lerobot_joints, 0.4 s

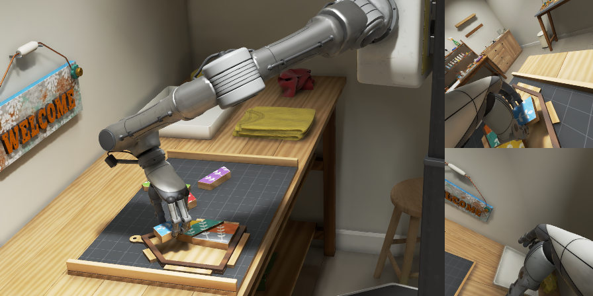R joints 110 37 -68 89 -103 92 -105, 587 61 500, 0 0 -100, 100 0 0, 104, tips 9 -10 133, 25 112 135, 7 113 135, -11 113 131. L joints 38 82 -65 76 -97 97 -17, 402 609 75, -1 -1 -100, 94 -35 0, 41, tips 14 -21 134, 25 -78 135, 7 -78 135, -11 -46 60. Torso joints 794. Camera -434 1804 890, 46 -80 -40, -88 -47 -6
{"right_j1.pos": 109.7, "right_j2.pos": 36.6, "right_j3.pos": -67.9, "right_j4.pos": 88.7, "right_j5.pos": -102.5, "right_j6.pos": 92.3, "right_j7.pos": -105.0, "right_grip.pos": 100, "right_thumb_x.pos": 8.8, "right_thumb_y.pos": -9.9, "right_thumb_z.pos": 133.1, "right_index_x.pos": 24.9, "right_index_y.pos": 112.2, "right_index_z.pos": 134.9, "right_middle_x.pos": 6.5, "right_middle_y.pos": 112.7, "right_middle_z.pos": 135.4, "right_ring_x.pos": -11.4, "right_ring_y.pos": 113.1, "right_ring_z.pos": 131.4, "left_j1.pos": 38.3, "left_j2.pos": 81.7, "left_j3.pos": -65.3, "left_j4.pos": 76.5, "left_j5.pos": -96.8, "left_j6.pos": 96.6, "left_j7.pos": -16.6, "left_grip.pos": 40, "left_thumb_x.pos": 13.7, "left_thumb_y.pos": -20.6, "left_thumb_z.pos": 133.7, "left_index_x.pos": 25.4, "left_index_y.pos": -78.2, "left_index_z.pos": 135.3, "left_middle_x.pos": 6.9, "left_middle_y.pos": -78.0, "left_middle_z.pos": 135.2, "left_ring_x.pos": -11.0, "left_ring_y.pos": -46.3, "left_ring_z.pos": 60.1, "t1.pos": 794.3}

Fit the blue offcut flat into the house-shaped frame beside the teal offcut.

{"right_j1.pos": 109.7, "right_j2.pos": 36.6, "right_j3.pos": -67.9, "right_j4.pos": 88.8, "right_j5.pos": -102.5, "right_j6.pos": 92.3, "right_j7.pos": -105.0, "right_grip.pos": 100, "right_thumb_x.pos": 8.8, "right_thumb_y.pos": -9.9, "right_thumb_z.pos": 133.1, "right_index_x.pos": 24.9, "right_index_y.pos": 112.2, "right_index_z.pos": 134.9, "right_middle_x.pos": 6.5, "right_middle_y.pos": 112.7, "right_middle_z.pos": 135.4, "right_ring_x.pos": -11.4, "right_ring_y.pos": 113.1, "right_ring_z.pos": 131.4, "left_j1.pos": 37.8, "left_j2.pos": 81.1, "left_j3.pos": -65.6, "left_j4.pos": 75.9, "left_j5.pos": -97.9, "left_j6.pos": 95.3, "left_j7.pos": -17.0, "left_grip.pos": 26, "left_thumb_x.pos": 14.5, "left_thumb_y.pos": -32.5, "left_thumb_z.pos": 131.8, "left_index_x.pos": 25.4, "left_index_y.pos": -72.7, "left_index_z.pos": 134.3, "left_middle_x.pos": 6.6, "left_middle_y.pos": -72.0, "left_middle_z.pos": 133.5, "left_ring_x.pos": -11.0, "left_ring_y.pos": -45.5, "left_ring_z.pos": 60.7, "t1.pos": 794.4}
